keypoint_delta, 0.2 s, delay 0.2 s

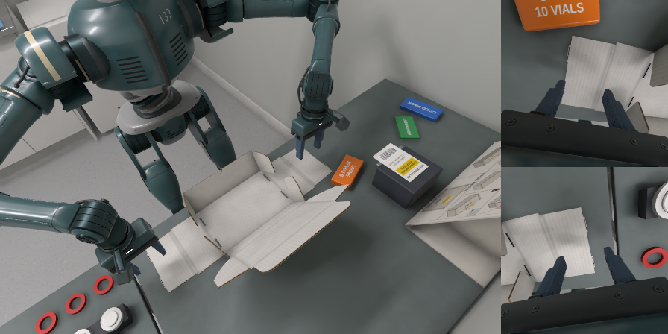R -316 637 266, 7 100 5, -79 9 -61, 61. L 97 636 576, -7 100 -7, -80 -10 -59, 60. Base. Camera 701, -9 77 63, 99 11 0

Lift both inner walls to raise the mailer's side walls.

R506519505 L505521504 B500500500
